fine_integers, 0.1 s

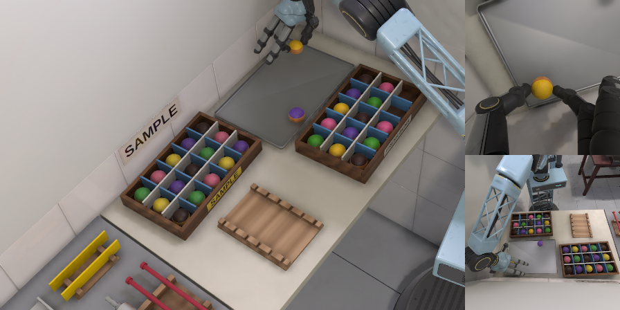R 806 -349 76, 4 6 -100, 50 86 7, 39, tips 0 -33 176, 30 115 165, 0 29 178, -30 118 163. Base. Camera 39 1065 1508, 39 -51 -77, -87 -48 -13
80578,-34905,7599,8160,30113,1130,3928,0,-3334,17586,3034,11509,16515,0,2924,17766,-3034,11780,16292,0,0,0

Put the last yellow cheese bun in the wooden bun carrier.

80580,-34917,8002,8167,30138,1138,2410,0,-3079,17517,3034,11695,16324,0,2472,17661,-3034,11359,16592,1,0,0
